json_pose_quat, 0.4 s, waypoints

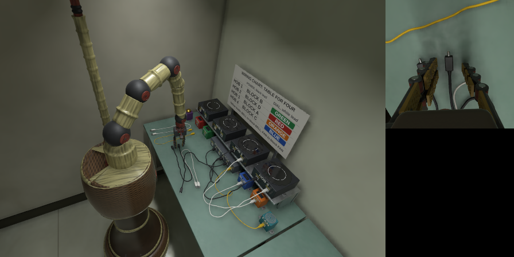R 432 290 30, 0 5 -100, 100 -8 0, 47. Base. Camera 124 -779 1164, 27 71 -65, 95 -30 7
{"arm": {"position": [0.432, 0.290, 0.030], "rotation": [0.019, -0.735, -0.678, -0.017], "gripper": 0.047}, "base": [0.000, 0.000, 0.000]}

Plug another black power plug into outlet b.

{"arm": {"position": [0.431, 0.289, 0.021], "rotation": [0.019, -0.735, -0.677, -0.018], "gripper": 0.030}}
